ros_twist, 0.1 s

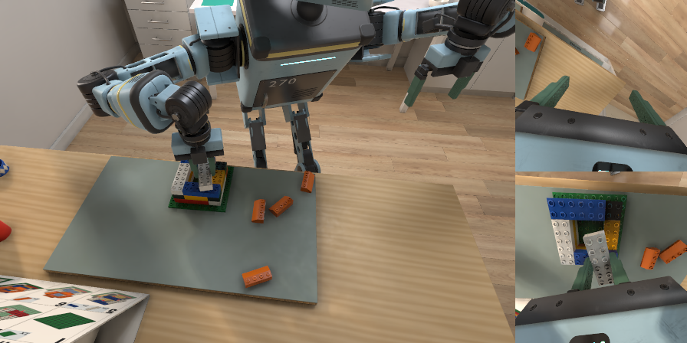R 414 -353 128, 1 0 -100, 8 100 0, 30. L 448 206 280, 0 0 -100, 0 100 0, 110. Base. Camera 889 -331 683, -61 15 -77, 24 97 0

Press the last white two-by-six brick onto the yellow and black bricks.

right_twist: {linear: {x: -0.087, y: 0.093, z: -0.052}, angular: {x: 0.01, y: 0.00, z: -0.63}}
right_gripper: {position: 0.020}
left_twist: {linear: {x: 0.000, y: 0.000, z: 0.000}, angular: {x: 0.00, y: 0.00, z: 0.00}}
left_gripper: {position: 0.110}
cmd_vel: {linear: {x: 0.000, y: 0.000}, angular: {z: 0.00}}
